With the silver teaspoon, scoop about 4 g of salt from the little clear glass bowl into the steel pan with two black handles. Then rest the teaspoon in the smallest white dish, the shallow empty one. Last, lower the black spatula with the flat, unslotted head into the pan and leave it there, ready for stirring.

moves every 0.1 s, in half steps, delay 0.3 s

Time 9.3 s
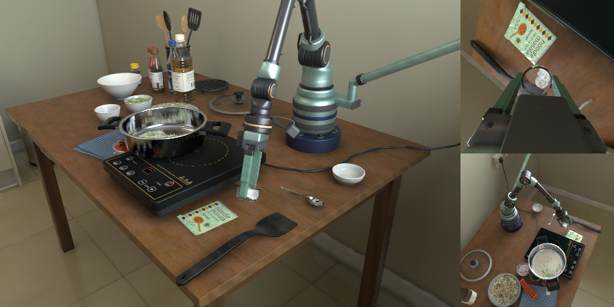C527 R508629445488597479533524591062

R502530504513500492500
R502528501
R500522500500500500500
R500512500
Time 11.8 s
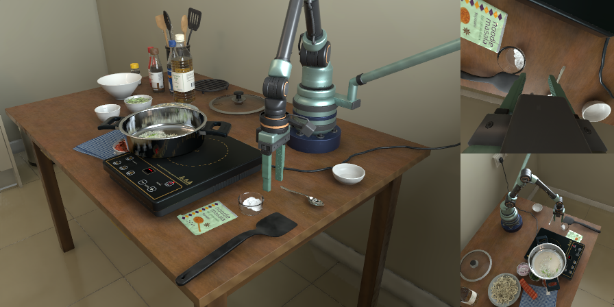C527 R528629459500600499565501576037

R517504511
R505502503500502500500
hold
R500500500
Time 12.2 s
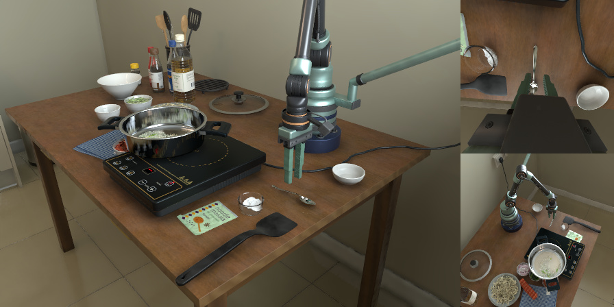C527 R537630464500600500575500566026

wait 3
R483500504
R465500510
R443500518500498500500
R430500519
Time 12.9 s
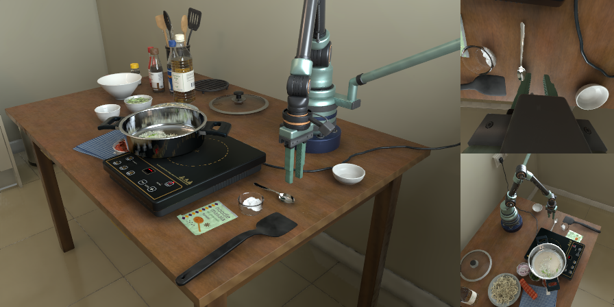C527 R536630464500600500575500566026

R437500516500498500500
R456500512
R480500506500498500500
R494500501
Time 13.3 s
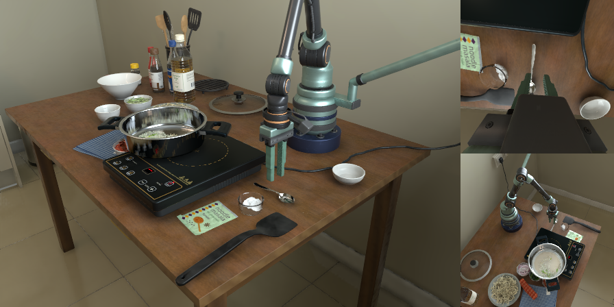C527 R523630468500600500574500567026

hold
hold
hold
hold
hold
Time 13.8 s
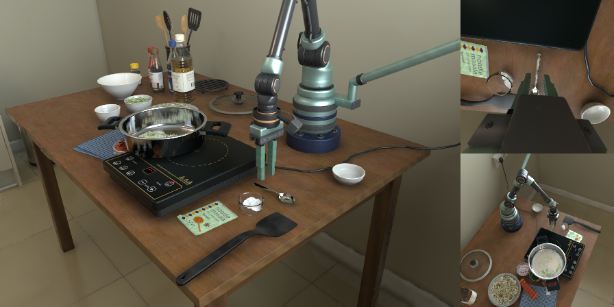C527 R520630469500600500574500567026

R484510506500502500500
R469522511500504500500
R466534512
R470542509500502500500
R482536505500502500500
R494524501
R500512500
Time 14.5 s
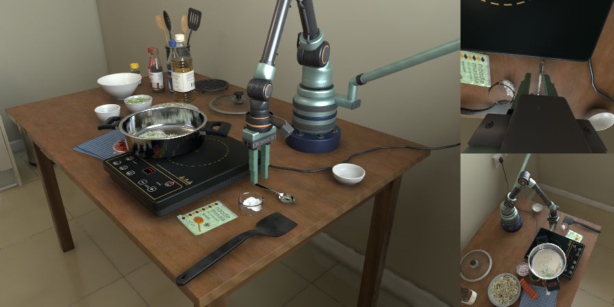C527 R514636471500600500575500566026

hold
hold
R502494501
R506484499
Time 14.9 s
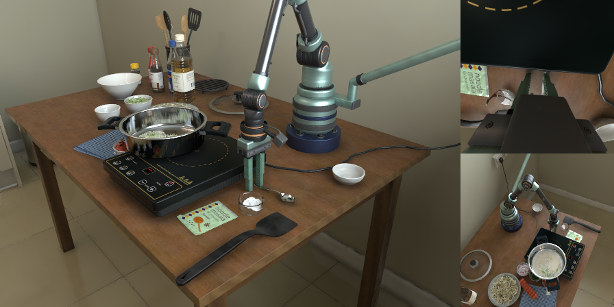C527 R513640471500600500576500565026

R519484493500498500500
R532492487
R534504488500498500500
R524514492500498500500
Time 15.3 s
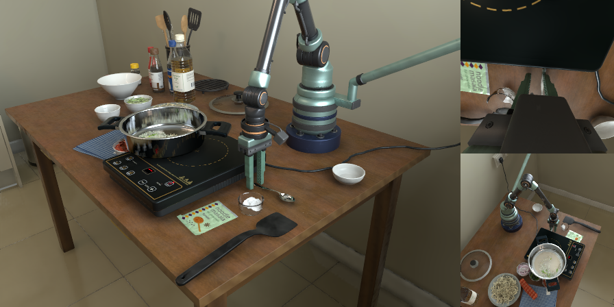C527 R515637471500600500575500566026

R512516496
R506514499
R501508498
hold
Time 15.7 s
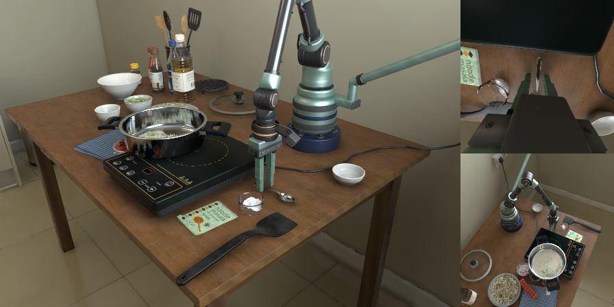C527 R520640469500600500574500567026

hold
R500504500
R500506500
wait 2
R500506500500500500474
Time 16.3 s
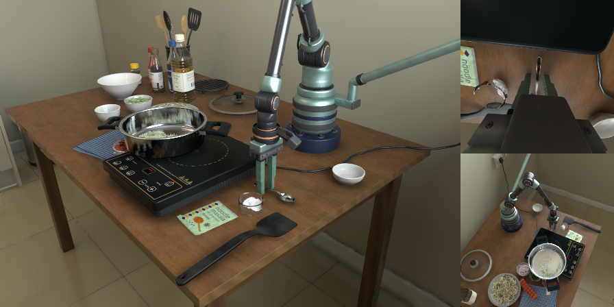C527 R520641469500600500574500567026

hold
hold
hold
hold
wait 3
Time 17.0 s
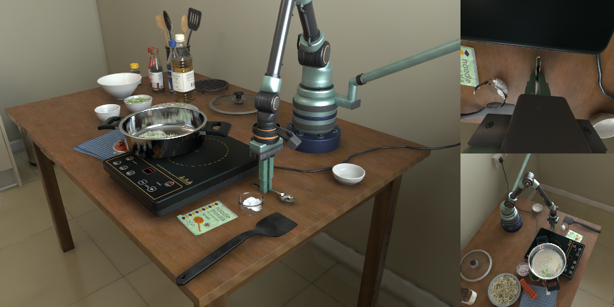C527 R520641469500600500574500567007

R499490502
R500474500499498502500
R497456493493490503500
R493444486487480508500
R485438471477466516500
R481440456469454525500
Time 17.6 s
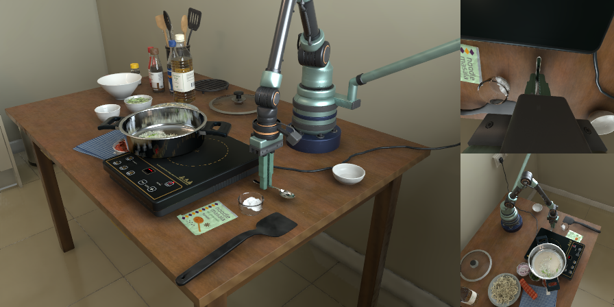C527 R520635468499600498572503569007

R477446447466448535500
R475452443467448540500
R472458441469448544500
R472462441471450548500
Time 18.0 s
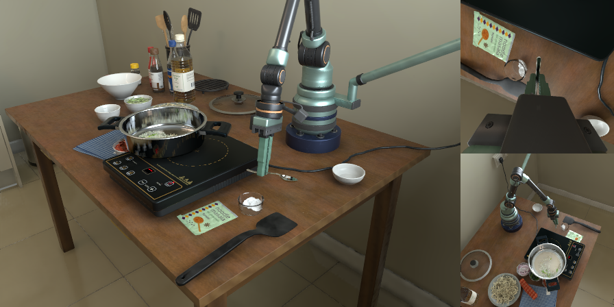C527 R516622459485595474544530585007

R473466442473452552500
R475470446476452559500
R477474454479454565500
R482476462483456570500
